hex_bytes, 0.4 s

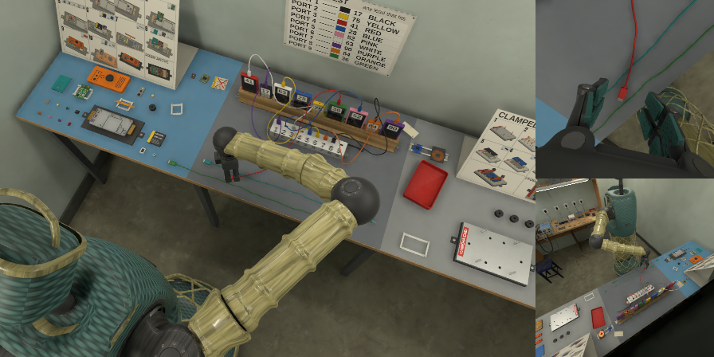R -124 1361 589, -1 100 1, 12 1 -99, 62. Base. Camera 2242, 0 93 38, 100 0 0

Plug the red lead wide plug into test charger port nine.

8378129287FE7FF879CA4800800800
